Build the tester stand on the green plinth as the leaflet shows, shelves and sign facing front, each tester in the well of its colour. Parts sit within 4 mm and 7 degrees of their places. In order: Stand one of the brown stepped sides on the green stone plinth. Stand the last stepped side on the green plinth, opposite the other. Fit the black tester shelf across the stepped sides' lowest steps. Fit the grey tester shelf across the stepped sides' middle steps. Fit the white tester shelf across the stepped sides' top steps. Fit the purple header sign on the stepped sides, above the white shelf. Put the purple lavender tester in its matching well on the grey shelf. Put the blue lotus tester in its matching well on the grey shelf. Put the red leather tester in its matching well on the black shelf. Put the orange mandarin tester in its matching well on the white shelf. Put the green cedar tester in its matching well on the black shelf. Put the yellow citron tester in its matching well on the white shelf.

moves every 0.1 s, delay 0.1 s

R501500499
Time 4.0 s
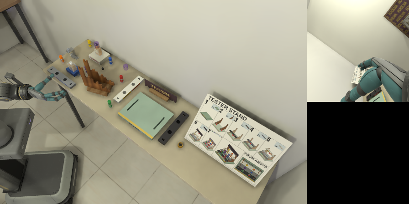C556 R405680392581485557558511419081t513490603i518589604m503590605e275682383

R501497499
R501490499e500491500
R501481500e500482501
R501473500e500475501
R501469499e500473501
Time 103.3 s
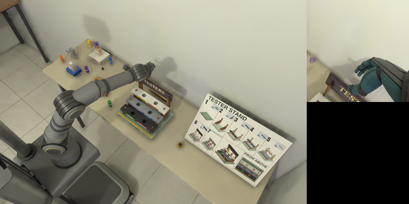C556 R487727451484594529561486578036t513515604i518564605m504563606e424672363

R442516541508507510500
R441518539508508510500
R440519537507508510500
R439520536507508510500
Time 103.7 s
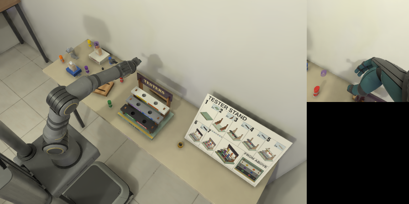C556 R467732466476589540570487571036t513515604i518564605m504563606e419670367

R439522534507508509500
R439523532507508509500
R440524529507508508500
R441524526506508508500
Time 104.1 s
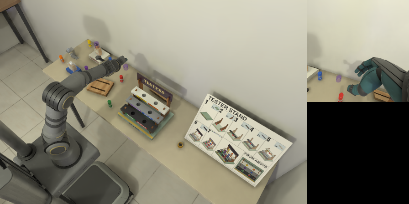C556 R444740479471581550578490562036t513515604i518564605m504563606e414670372

R441525524506508508500
R439527523506508507500
R437530521506509507500
R436533520505510507500
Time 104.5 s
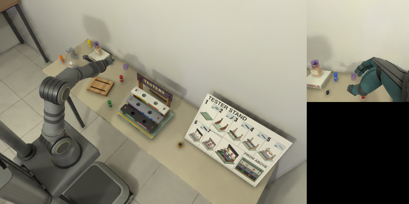C556 R426748486469576558584493554036t513515604i518564605m504563606e409671381

R437535518505510507500
R439537516505510507500
R446537514505509506500
R454535513505508505500e496528537
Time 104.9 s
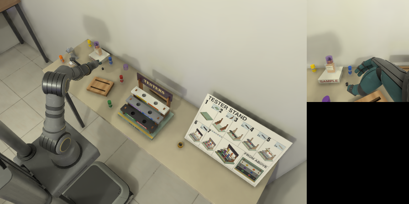C556 R404759493470569566590497544036t513515604i518564605m504563606e406678393

R468530512504506504500
R479524510503505503500
R490514507
R496507503501501501500
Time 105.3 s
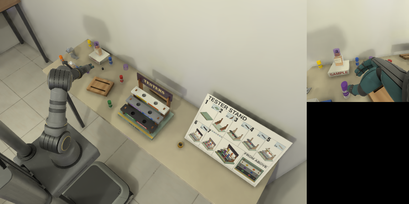C556 R393769497472565570593499537036t513515604i518564605m504563606e405686402

hold
hold
R501499500
hold
hold
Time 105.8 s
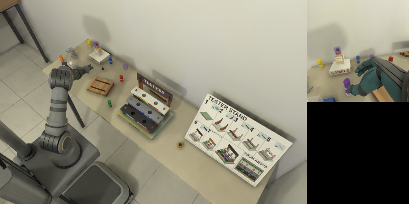C556 R393770497472565571593500537036t513515604i518564605m504563606e405686403

hold
hold
R502499499
hold
hold
R501499500
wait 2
R500505504
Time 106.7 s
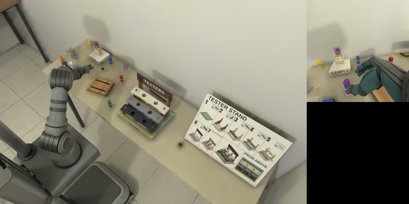C556 R393770497472565571593500537036t513515604i518564605m504563606e405686403

R499511509
R498518515500500501500
R497521518
R497521517501501501500
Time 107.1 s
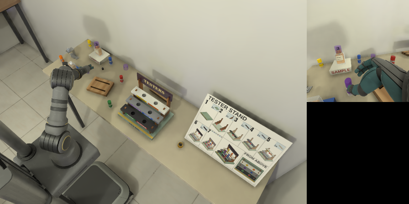C556 R392774501472565571593500537036t513515604i518564605m504563606e405691407

R497518515
R499512510
hold
R501501501
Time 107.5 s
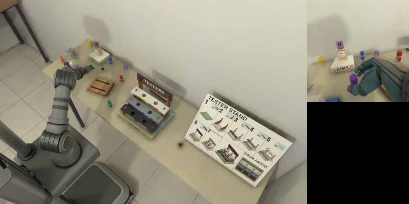C556 R391780506472564572593500536036t513515604i518564605m504563606e404697411

hold
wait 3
Rt500506501i500497501m499497501
Rt500508500i501493499m499493498
Rt500508500i501493499
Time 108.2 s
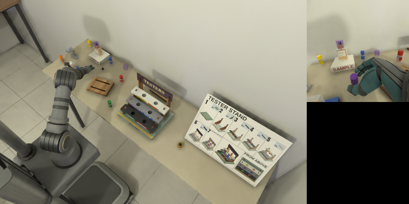C556 R391780506472564572593500536032t513517605i518563606m503562606e404697411

Rt501510499i501493499m500493498
Rt501509499i500493498m500494498
Rt501509499i499494499m500494499
Rt501511498i499493498m501494498
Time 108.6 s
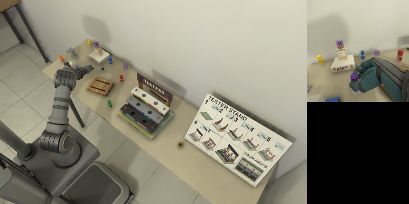C556 R391780506472564572593500536016t513526605i519555604m503554603e404697411

Ri499493498m501494498
Rt500511497m501494497
Rt499512497
Rt498512497
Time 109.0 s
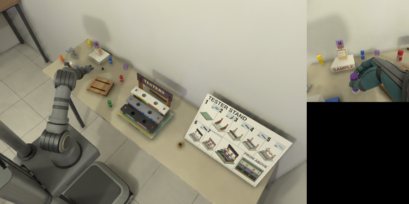C556 R391780506472564572593500536015t514526605i519554604m504553603e404697411

hold
hold
R501494500
R501488500
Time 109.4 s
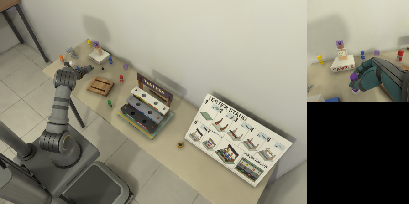C556 R391780506472564572593500536015t513526605i519554604m504553603e404697411

R501481500
R501477498
R504477495500503500500
R509478490500506500500
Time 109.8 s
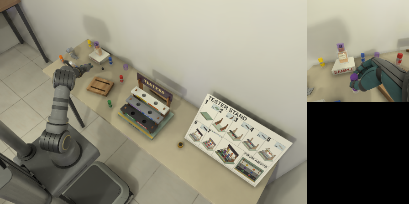C556 R391774506472564572593500536015t512526605i519553604m504553603e404693408

R518478481500510500500
R527476473500513500500
R536473464501516500500
R542472458501518500500
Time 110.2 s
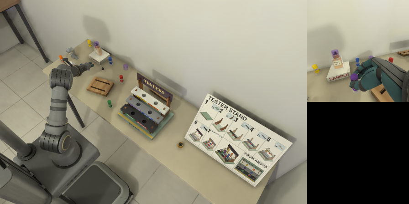C556 R398767499481564575597500525015t511526605i519553604m504553603e404685401

R546472454501519500500
R548473453501520500500
R549474453501520500500
R549476453501521501500
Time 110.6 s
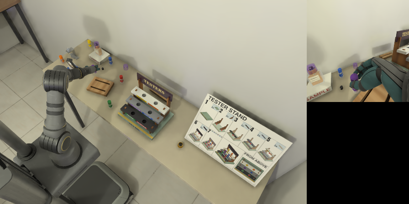C556 R413757485497563578600500503015t511526605i519553604m504553603e404675389

R550477453501522501500
R550479454501523501500
R550480454500523501500
R550482455500524501500
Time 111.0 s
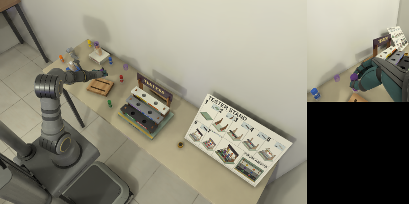C556 R432749467519562577597502475015t511526605i519553604m504553603e403669378

R550484456500524501500
R551486457500525501500
R550487458500526501500
R550490459499527501500
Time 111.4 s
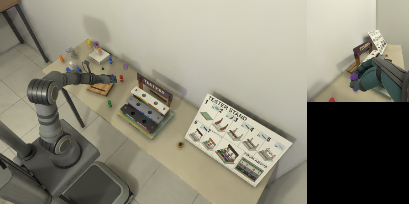C556 R448744454536562570588503452015t511526605i519553604m504553603e402667372

R550492460499528501500
R550496461498528502500
R549502462498529502500
R546508465498528502500
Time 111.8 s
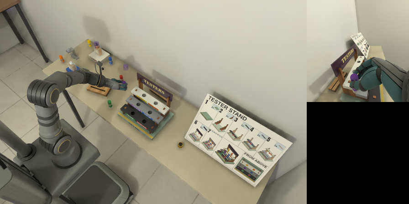C556 R465742440555563554568503427015t511526605i519553604m504553603e405668372

R538516471498526501500
R529522478499522501500
R518525486499517500500
R510523493499512500500
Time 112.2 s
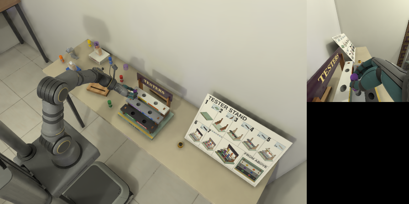C556 R478748430567565535544503410015t511526605i519553604m504553603e412672379

R504516497
hold
hold
hold
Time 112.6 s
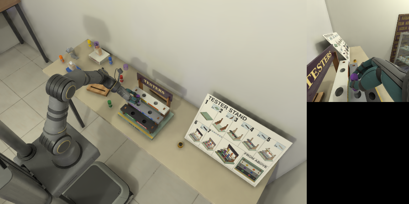C556 R479753429570566529537502407015t511526605i519553604m504553603e414674383

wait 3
R500501500501500501500
R500503499503500502500
R500505499505500503500
R500506499505500503500
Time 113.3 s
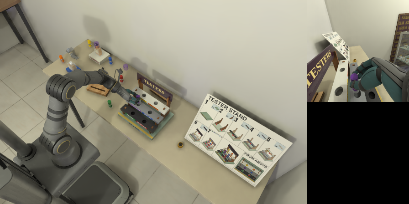C556 R479754429569566531537505407015t511526605i519553604m504553603e414673382

R500507499
R500507499502500502500
R500507499
R500507500
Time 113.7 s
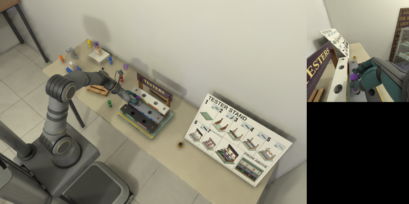C556 R479756429567566533537509407015t511526605i519553604m504553603e414674382

R501508500
R501508500
R501507500
R500507500
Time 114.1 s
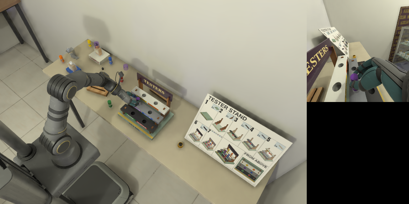C556 R479758429567567533537509407015t511526605i519553604m504553603e415674383

R500505500
hold
hold
Rt500511497m500495498
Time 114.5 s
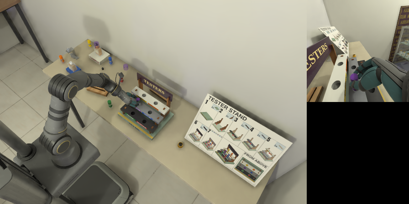C556 R479760429567566533537509407015t511525605i519553604m504553603e416675384

Rt500505499i500498499m500498499
Rt500499500i500501500m500501500
Rt500499500
R501501499t500498500i500502500m500502500
Rt500498499i500502500m500503500
Rt500496499i500504500m500504500
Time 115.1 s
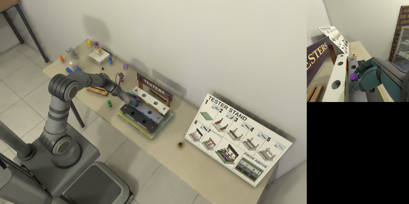C556 R479760429567567533537509407019t512523606i519555604m504555603e416675384

Rt500491499i500509501m500509502
Rt501492500i499507501
Rt501495500i499504501m500505502
Rt501499500m500500501
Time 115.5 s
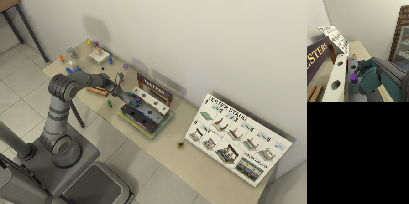C556 R479760428567567533537509407034t512516605i518563605m504563604e416675384

hold
Rm500499500
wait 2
R497494498t500499500i500501500m500501500
R493488496
R488482494m500501500
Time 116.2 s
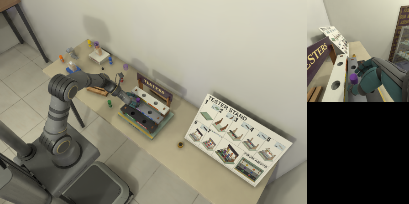C556 R478759428567567533537509407035t513515605i518563605m504563605e415674383

R486478493
R489474495499500499500
R494471497498500498500
R498471499499500499500
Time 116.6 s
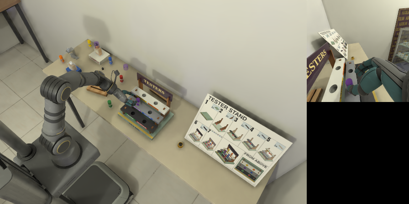C556 R474750426568566533537508407036t512515605i518564605m504563605e410670378

R501474500500500501500
R502481500501500501500
hold
hold
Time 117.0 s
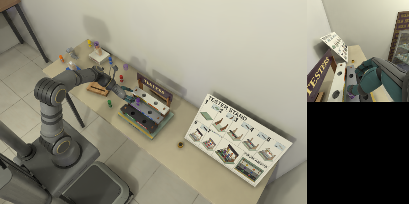C556 R474743426567566533537509407036t512515605i518564605m504563605e408669374

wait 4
R501501500
hold
hold
hold
R500500500
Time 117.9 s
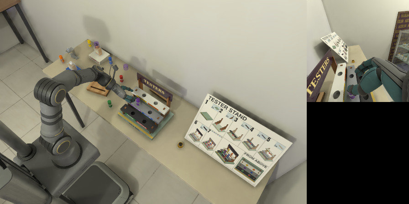C556 R474743426567566533537509407036t512515605i518564605m504563605e408669374

B498507500
B495518501
B492531501
B489541501
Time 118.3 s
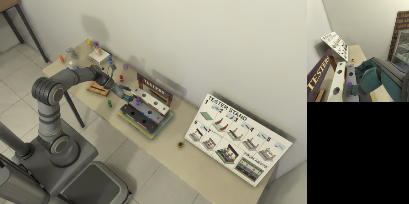C556 R468744429567566533537509408036t512515605i518564605m504563605e401669377

B486550502
B484556502
B483560502
B483561502
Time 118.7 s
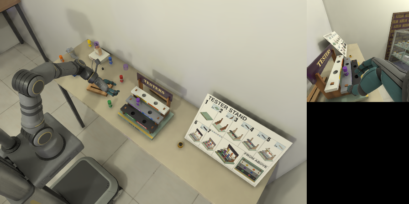C556 R444744440567566534538509408036t512515605i518564605m504563605e378669387

B484558502
B485553502
B487545501
B490535501
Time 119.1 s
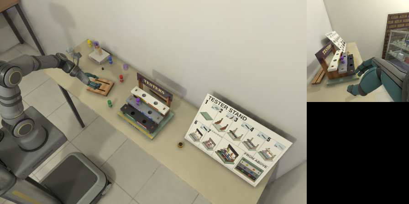C556 R421743450567566534538509408036t512515605i518564605m504563605e356669396

B494523501
B497511501
hold
hold
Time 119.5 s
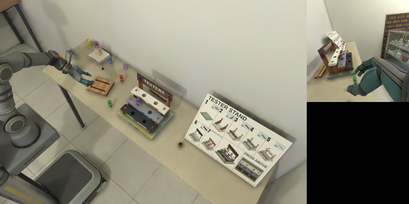C556 R415744452567566534538509408036t512515605i518564605m504563605e350669399

hold
hold
hold
hold
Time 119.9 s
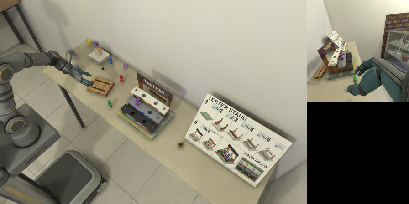C556 R415743452567566534538509408036t512515605i518564605m504563605e350669399

R502503506500498500500
R503506514500496500500
R505510524500492499500
R506513533500488499500
R507517541500484498500
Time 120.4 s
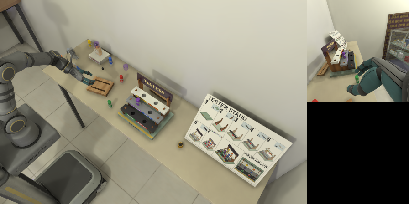C556 R416746458565566538543508410036t512515605i518564605m504563605e352671403

R508520548500480498500
R509522553501477498500
R509521556501475498500
R509520557500473498500
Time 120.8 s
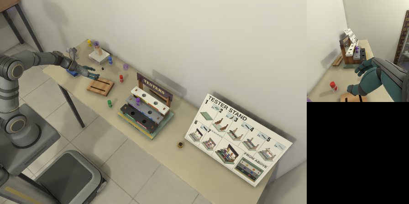C556 R419753477554564554566507425036t512515605i518564605m504563605e357676411

R509520556500473497500
R510519556500472497500
R511519556500472497500
R512519554499472497500
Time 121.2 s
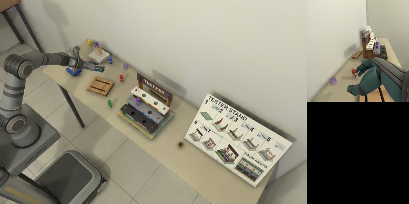C556 R421759494540563566584505445036t512515605i518564605m504563605e362683418

R513519552498473497500
R513518545498476498500
R512517538499480498500
R510515528500485499500
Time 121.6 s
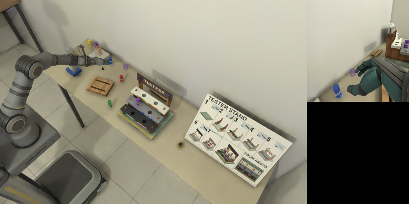C556 R424766512520564574596501472036t512515605i518564605m504563605e367692424

R508513520500489499500
R505508511
hold
hold
